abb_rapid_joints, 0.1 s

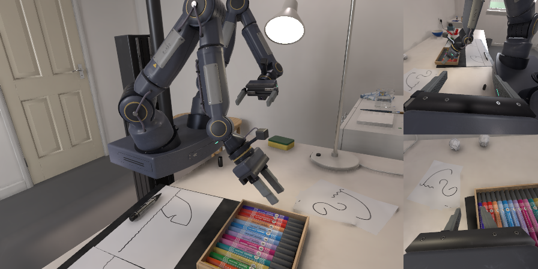R joints -39 54 -43 126 164 32 24, 504 -152 803, 68 8 -73, 11 -99 0, 46. L joints 22 12 -5 132 49 68 31, 301 126 970, 6 -93 -37, -100 -5 -4, 110. Torso joints 467. Camera 710 -701 1179, -59 74 -34, 80 60 -7
T_ROB_R: MoveAbsJ [-38.7,54.3,-42.8,125.7,164.2,32.3,24.5], vmax, fine, tool0;
T_ROB_R: g_MoveTo 46.0;
T_ROB_L: MoveAbsJ [22.0,11.7,-4.5,132.4,49.2,68.2,31.4], vmax, fine, tool0;
T_ROB_L: g_MoveTo 110.0;
Set_torso [467.2];

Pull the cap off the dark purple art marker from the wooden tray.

T_ROB_R: MoveAbsJ [-38.7,55.8,-43.0,125.6,164.2,33.5,25.3], vmax, fine, tool0;
T_ROB_L: MoveAbsJ [22.0,11.6,-4.5,132.4,49.2,68.2,31.5], vmax, fine, tool0;
